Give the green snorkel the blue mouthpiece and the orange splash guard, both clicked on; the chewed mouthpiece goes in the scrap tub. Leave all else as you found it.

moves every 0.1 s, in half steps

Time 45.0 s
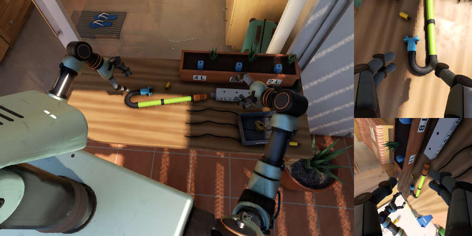C564 R545683367458564564524576440059t500461646i512538646m488538647e544678261 L433707395552585502504500400066t500542646i512459647m488459646e375673320

done
